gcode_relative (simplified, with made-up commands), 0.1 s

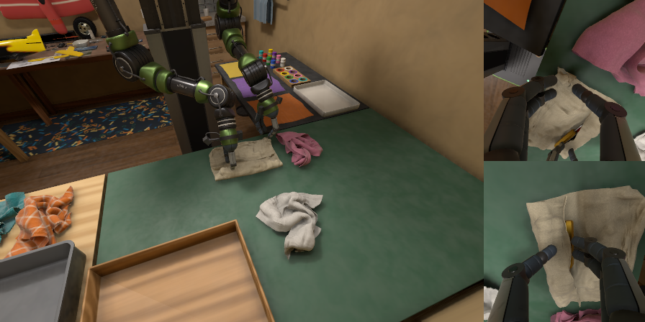R 425 64 37, 0 0 -100, -99 11 0, 22, tips 0 -20 145, 12 19 147, -12 19 147. L 322 248 53, 0 0 -100, 92 39 0, 22, tips 0 20 146, 12 -19 146, -12 -19 146. Base. Camera 985 -63 600, -69 21 -70, 32 95 -4

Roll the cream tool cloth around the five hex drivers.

T1 G91 G1 X-8.8 Y-3.7 Z3.9 A0.0 B0.0 C1.0 S22.5
T2 G91 G1 X0.0 Y0.0 Z0.0 A0.0 B0.0 C0.0 S22.4
